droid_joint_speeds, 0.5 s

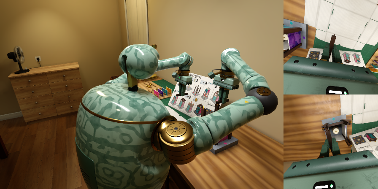R joints 114 23 -80 77 157 -140 -58, 541 -126 269, -8 1 -100, 19 98 0, 11. L joints 111 26 -85 77 149 -132 -89, 557 147 220, -9 1 -100, 20 98 0, 11. Torso joints 258. Base. Camera -246 -537 660, 54 75 -39, 79 -60 -6

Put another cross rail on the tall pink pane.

[0.00, 0.00, 0.00, 0.00, 0.00, 0.00, 0.00, 1.00, 0.00, 0.00, 0.00, 0.00, 0.00, 0.00, 0.00, 1.00, 0.000, 0.039, -0.056, 0.000]
